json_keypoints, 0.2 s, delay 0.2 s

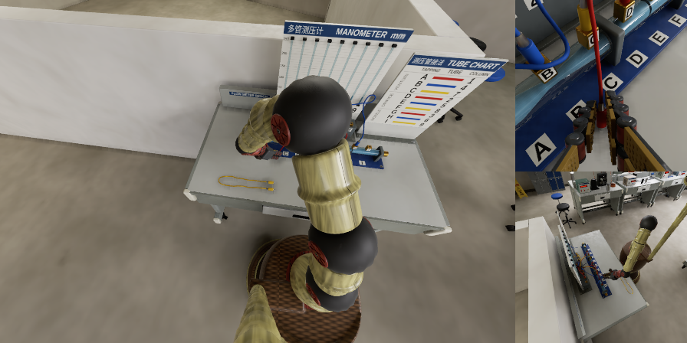R 569 151 33, 44 -47 -76, -73 -69 1, 12. Base. Camera 43 201 757, 49 4 -87, 10 -100 0
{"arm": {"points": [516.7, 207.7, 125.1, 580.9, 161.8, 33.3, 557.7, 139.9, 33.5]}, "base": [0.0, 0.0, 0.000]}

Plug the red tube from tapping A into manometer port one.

{"arm": {"points": [509.3, 216.3, 145.7, 569.7, 166.0, 54.4, 554.9, 152.1, 54.5]}, "base": [0.2, 0.0, 0.000]}
